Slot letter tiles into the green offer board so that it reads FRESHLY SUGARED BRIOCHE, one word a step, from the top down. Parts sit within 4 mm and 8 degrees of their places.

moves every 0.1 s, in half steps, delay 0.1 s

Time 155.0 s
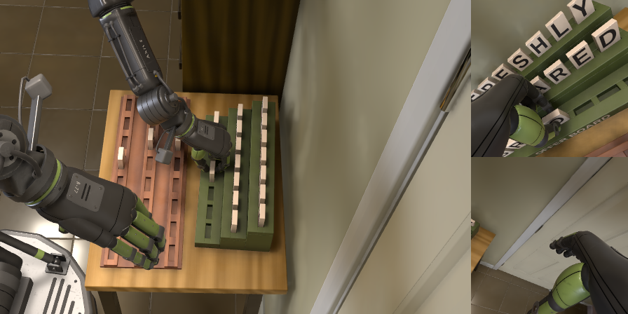C556 R470685344499600500599501487096t515488623i521606624m504606625r487607622l472604602e414662282 L504793438505600500400505504005t515468624i516441625m507455562r490458556l478458551e439707495

L496474500i500498500
L486460496t500504500i499493500m500500502r500502502l500501503
L470452489t500505500m500503505r500501506
L446454479t500505500m500502508r500500505l501502506
L427464473499498502500m500500504r500500503e491488516
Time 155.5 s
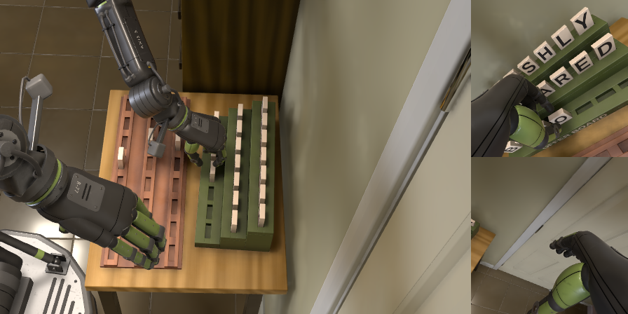C556 R470685344499600500599501487096t515488623i521606624m504606625r487607622l472604602e414662282 L498783436505600500400505504011t515471624i515434626m507457568r490459561l478460555e437703499

L416476468m500500502r500500502l500500503e494496508
L412486467499498502500m500500502r500500502l500500502e495508502
L410496466500498504500r500500502e497516497
L412498467m500500502r500500502e498522488
L410504466501498503500m500500502r500500502e501528483
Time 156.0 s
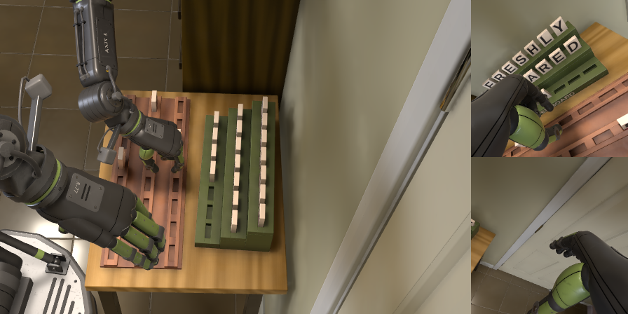C556 R470685344499600500599501487096t515488623i521606624m504606625r487607622l472604602e414662282 L474780427503600500400503502012t515472624i515433626m507457571r490460564l479461559e436705500

L412510467501498503500m500500502l500500501e501534477
L422518469m499500502e501536477
L435522474499500502500e500534476
L453524482m500499502
L472524490m500499501
